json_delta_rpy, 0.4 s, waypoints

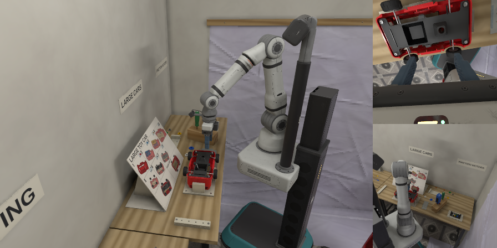R 251 340 202, -1 0 -100, 42 -91 -1, 68. Camera -390 1251 867, 58 -68 -45, -76 -65 -2

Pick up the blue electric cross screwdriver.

{"arm": {"position": {"x": 88.8, "y": -114.3, "z": 37.1}, "rotation": {"roll": -0.3, "pitch": -0.3, "yaw": -6.3}, "grip": 0.67}}
